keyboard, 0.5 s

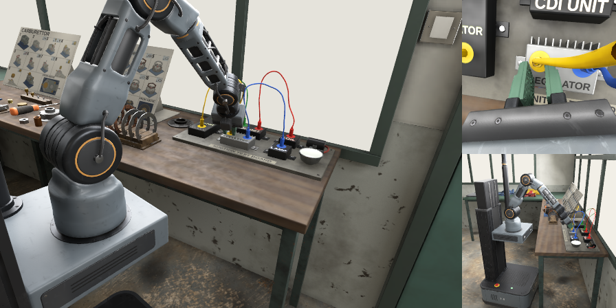R 22 360 950, 11 81 57, 98 1 -20, 18. Base. Camera 425, 3 43 90, 100 -7 0

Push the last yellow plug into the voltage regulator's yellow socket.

> a7 r53 s33 z33
